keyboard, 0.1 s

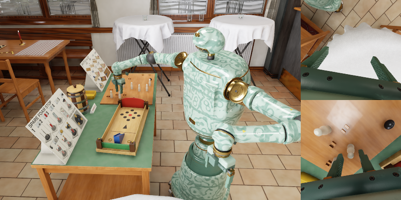R -269 867 1627, 0 100 0, 78 0 -63, 40. L 264 743 651, 0 100 0, 45 0 -89, 110. Base. Camera 942, -1 51 86, 100 2 0

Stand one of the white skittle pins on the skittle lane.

R> f9
